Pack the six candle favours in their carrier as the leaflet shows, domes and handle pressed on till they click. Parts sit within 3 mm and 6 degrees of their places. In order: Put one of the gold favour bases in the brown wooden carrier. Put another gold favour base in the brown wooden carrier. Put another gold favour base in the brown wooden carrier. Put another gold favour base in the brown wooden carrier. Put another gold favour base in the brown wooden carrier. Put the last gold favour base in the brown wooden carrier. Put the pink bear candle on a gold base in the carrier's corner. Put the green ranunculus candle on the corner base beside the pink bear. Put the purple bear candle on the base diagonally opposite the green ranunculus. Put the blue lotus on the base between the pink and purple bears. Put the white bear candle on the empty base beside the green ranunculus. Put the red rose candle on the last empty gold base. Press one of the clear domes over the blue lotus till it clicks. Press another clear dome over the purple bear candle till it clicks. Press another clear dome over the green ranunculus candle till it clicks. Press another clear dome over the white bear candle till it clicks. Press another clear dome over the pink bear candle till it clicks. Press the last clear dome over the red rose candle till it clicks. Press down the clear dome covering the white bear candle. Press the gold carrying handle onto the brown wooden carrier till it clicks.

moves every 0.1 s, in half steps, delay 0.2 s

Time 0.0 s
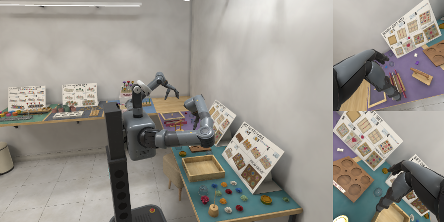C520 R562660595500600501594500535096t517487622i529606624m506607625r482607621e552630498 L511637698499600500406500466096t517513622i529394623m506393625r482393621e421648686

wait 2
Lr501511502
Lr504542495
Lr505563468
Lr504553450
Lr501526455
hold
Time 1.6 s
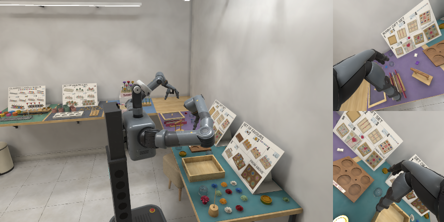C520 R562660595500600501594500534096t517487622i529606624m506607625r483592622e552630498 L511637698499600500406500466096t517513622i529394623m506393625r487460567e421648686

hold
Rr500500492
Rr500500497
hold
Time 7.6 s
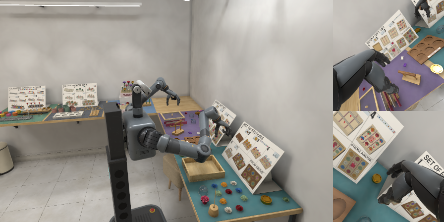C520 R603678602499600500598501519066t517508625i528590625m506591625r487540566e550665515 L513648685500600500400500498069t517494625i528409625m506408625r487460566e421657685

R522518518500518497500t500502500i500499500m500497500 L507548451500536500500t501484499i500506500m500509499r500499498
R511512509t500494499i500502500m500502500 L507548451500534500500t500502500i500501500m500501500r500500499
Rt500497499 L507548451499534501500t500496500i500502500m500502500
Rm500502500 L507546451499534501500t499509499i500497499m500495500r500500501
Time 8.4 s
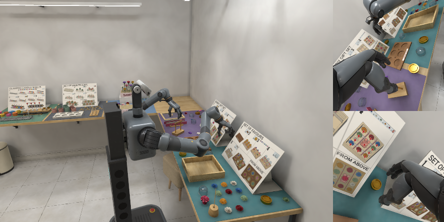C520 R609682607500600500600500503068t517505623i527589625m506589625r487540567e549662527 L516669664500600500413500550067t517495623i527411624m506411624r487460566e422669682

L505552458500536500500
L505552458500536500500
L507554459500534500500
L506556465500534500500
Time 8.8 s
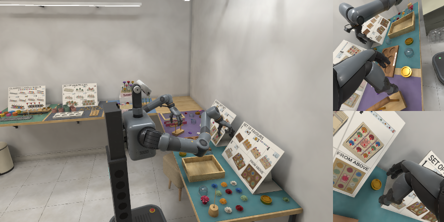C520 R609682607500600500600500503068t517505623i527589625m506589625r487540567e549663527 L518681654500600500430500571068t517496624i527411624m506411624r487460567e423673681

L506558468500534500500
L504558472500532500500
L503554479500530500500
L501544489500524500500
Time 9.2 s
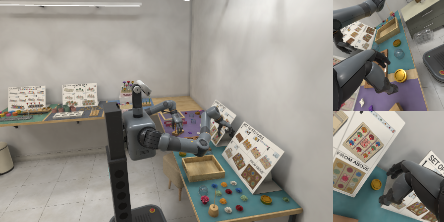C520 R609682607500600500600500503068t517505623i527589625m506589625r487540567e549663527 L519693646500600500450500587068t517496624i527411624m506411624r487460567e427676680

L500532494499518499500
L500516497
L500504500500502500500
hold
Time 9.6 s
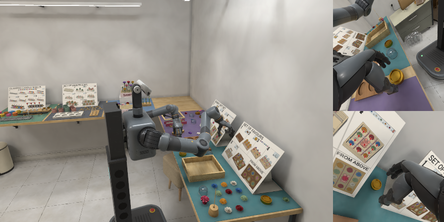C520 R609682607500600500600500503068t517505623i527589625m506589625r487540567e549663527 L519702644500600499466501594068t517496624i527411624m506411624r487460567e429678679

hold
R500480503
R500456508500502500500
R499432517e506458522
R500414521
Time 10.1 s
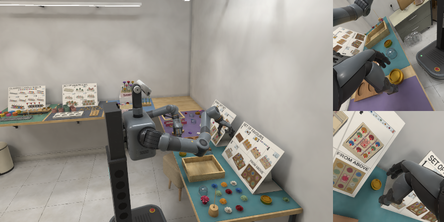C520 R609681608500600500600500503068t517505623i527589625m506589625r487540567e549662527 L519702644500600500466500594068t517496624i527411624m506411624r487460567e430679679

R504402523
R507400526500502500500
R518422527
R528454526
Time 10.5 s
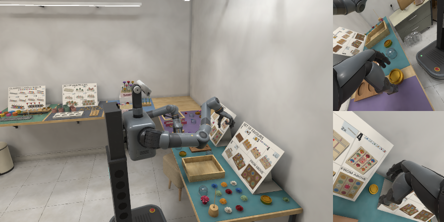C520 R609663612500600500600500502068t517505623i527589625m506589625r487540567e550651534 L519702644500600500466500594068t517496624i527411624m506411624r487460567e430679679

R528500513
R518536500
R513556494501502499500
R513558491
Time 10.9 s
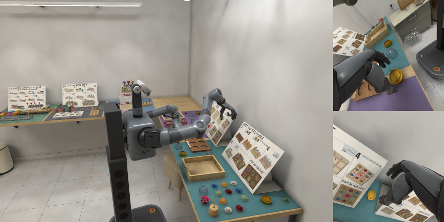C520 R614653617499600499600501502068t517505623i527589625m506589625r487540567e548641543 L519702644500600500466500594068t517496624i527411624m506411624r487460567e430679679

R511576488e507538472
R509598484e505552466
R511608479e500560467
R510604481
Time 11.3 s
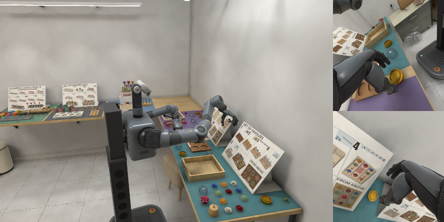C520 R617667615500600500600500501068t517505623i527589625m506589625r487540567e549648539 L519702644500600500466500594068t517496624i527411624m506411624r487460567e430679679

R505582485
R501556489
R501544489
R502544490500502500500
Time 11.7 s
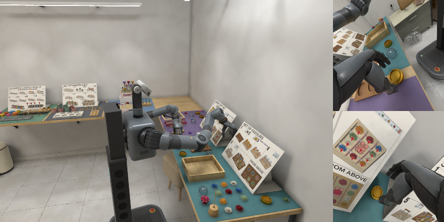C520 R619688611500600500600500501068t517505623i527589625m506589625r487540567e549660534 L519702644500600500466500594068t517496624i527411624m506411624r487460567e430679679

R502546490
R500544492
R500526494
R500508497
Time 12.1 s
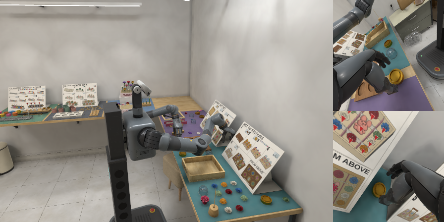C520 R619698609500600500600500500068t517505623i527589625m506589625r487540567e548665531 L519702644500600500466500594068t517496624i527411624m506411624r487460567e430679679

hold
hold
R501508499
R501516499
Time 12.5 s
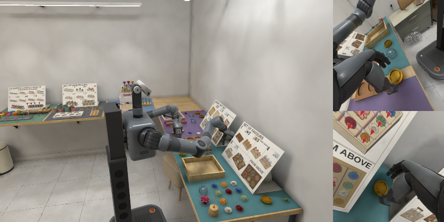C520 R619702608500600500600500500068t517505623i527589625m506589625r487540567e547667531 L519702644500600500466500594068t517496624i527411624m506411624r487460567e430679679

R501528499
R501534499500498500500
R501536499
R500532500
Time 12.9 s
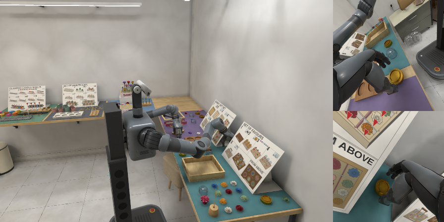C520 R619706608500600500600500500068t517505623i527589625m506589625r487540567e547668531 L519702644500600500466500594068t517496624i527411624m506411624r487460567e430679679

R500520500
hold
hold
hold
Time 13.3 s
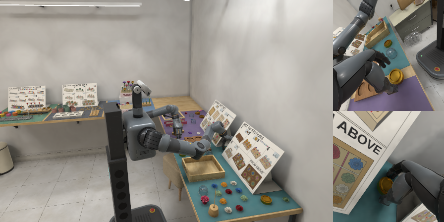C520 R620712608500600500600500500068t517505623i527589625m506589625r487540567e546670531 L519702644500600500466500594068t517496624i527411624m506411624r487460567e430679679

R499500499t500504500i500496500m500496500
R499504499e503496497
R500506500t500504500m500496500
R500504500t500505500i500499500
R500506500t500501500i500499500
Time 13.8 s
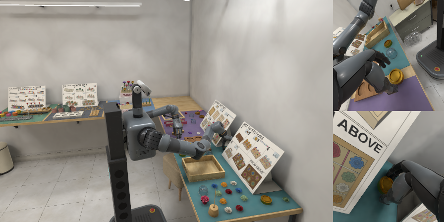C520 R619712608500600500600500500062t517508623i527586625m506586625r487540567e546670530 L519702644500600500466500594068t517496624i527411624m506411624r487460567e430679679

R500506500
R500500500
hold
hold
hold
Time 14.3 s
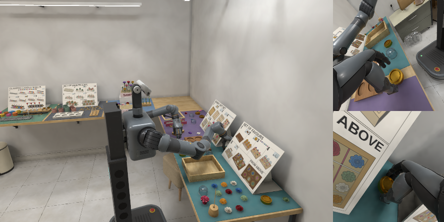C520 R619713608500600500600500500059t517509623i527585625m506584625r487540567e546670531 L519702644500600500466500594068t517496624i527411624m506411624r487460567e430679679

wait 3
R499496501i500499499
R499492501t500503500i500498500m500497500
Rt500505500i500495500m500495500
Rt500505500i499494500m500495500
Rt500505500m500495500
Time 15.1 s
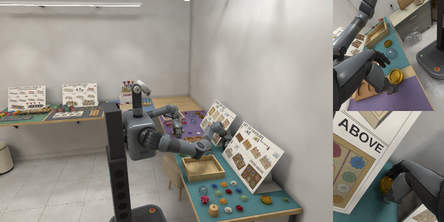C520 R619712608500600500600500500058t517510623i527584624m506584625r487540567e546670531 L519702644500600500466500594068t517496624i527411624m506411624r487460567e430679679

Rt500501500i500499500m500499500
Rt500506500i500499500m500498499r500500499
Rt501511499i500496500m500496499r500500497
Rt501514499i500494500m500494499
Rr500500497
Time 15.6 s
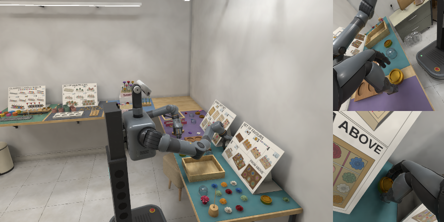C520 R619712608500600500600500500051t517513624i527580625m506580624r487540566e546670531 L519702644500600500466500594068t517496624i527411624m506411624r487460567e430679679

Rt501514498i499492499m500492498r500500497
Rr500500497
Rr500500497
Rm500493499r500500497
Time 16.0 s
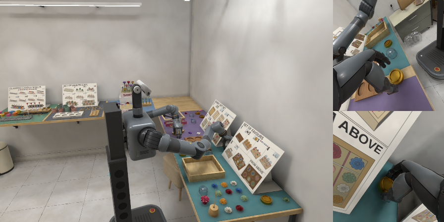C520 R619712608500600500600500500049t517514623i527579625m506580624r487540562e546670531 L519702644500600500466500594068t517496624i527411624m506411624r487460567e430679679

R499496499
R499482499r500501498
R500466500500498500500
R499458501500496500500
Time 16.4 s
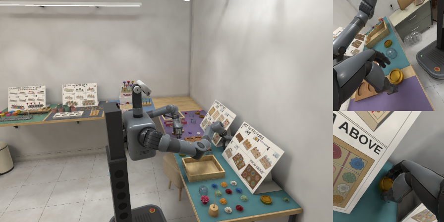C520 R619711608500600500600500500049t517514623i526579625m506579624r487540559e546670530 L519702644500600500466500594068t517496624i527411624m506411624r487460567e430679679

R499454501500494500500r500501499
R497454500499494499500
R496456501500494500500
R494454502500494500500
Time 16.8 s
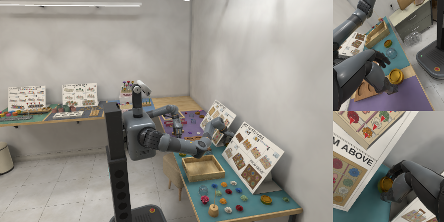C520 R619702608500600500600500504049t517514623i526579625m506579624r487542558e547667530 L519702644500600500466500594068t517496624i527411624m506411624r487460567e430679679

R491450505500494500500
R491448505499494501500
R488446505499492501500
R478430511500490500500e509470498
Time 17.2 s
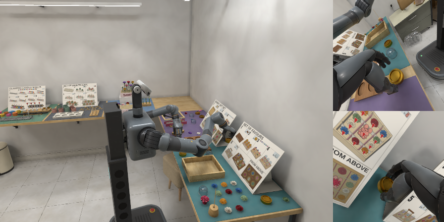C520 R618692609500600500600500508049t517514623i526579625m506579624r487542557e548664529 L519702644500600500466500594068t517496624i527411624m506411624r487460567e430679679

R466414516500490500500e508464500
R455408521500488500500e507466507
R446418527499486501500e504470513
R434432534499486501500e500476518
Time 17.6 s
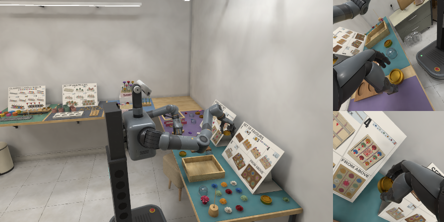C520 R612675612501600500599499516049t517514623i526579625m506579624r487542557e550658529 L519702644500600500466500594068t517496624i527411624m506411624r487460567e430679679

R424450541501488501500e499482520
R415476543500488500500e496496520
R411500544499486501500e492512521
R415530543499486501500
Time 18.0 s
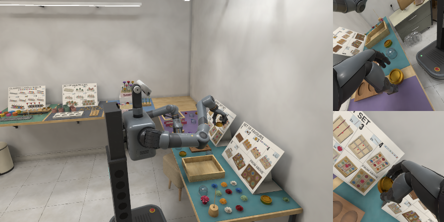C520 R597662619501600500597499525049t517514623i526579625m506579624r487542557e550653532 L519702644500600500466500594068t517496624i527411624m506411624r487460567e430679679

R424552538500488500500
R437572532501488501500
R448586525500486503500
R462594518499486501500
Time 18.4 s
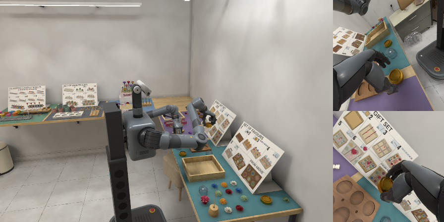C520 R579670628501600500594499535049t517514623i526579625m506579624r487542557e548658536 L519702644500600500466500594068t517496624i527411624m506411624r487460567e430679679

R472596514500486500500e490542482
R480594510501488501500
R487586504501490501500
R493570501500490500500
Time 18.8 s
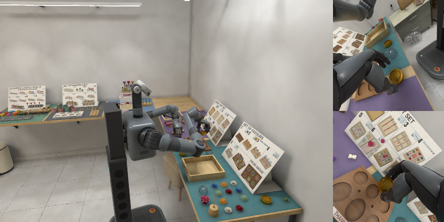C520 R571690632500600499590500544049t517514623i526579625m506579624r487542557e546668534 L519702644500600500466500594068t517496624i527411624m506411624r487460567e430679679

R499552499500492500500
R500528500
R500508500
hold
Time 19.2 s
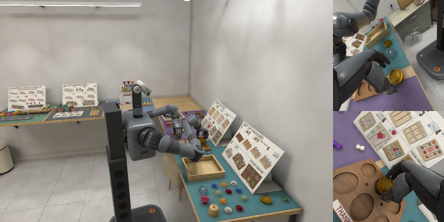C520 R570704632500600499587500550049t517514623i526579625m506579624r487542557e543675531 L519702644500600500466500594068t517496624i527411624m506411624r487460567e430679679

hold
R501502501493500495500
R501506504485500489500
R500506508482500489500
R498508507481502490500
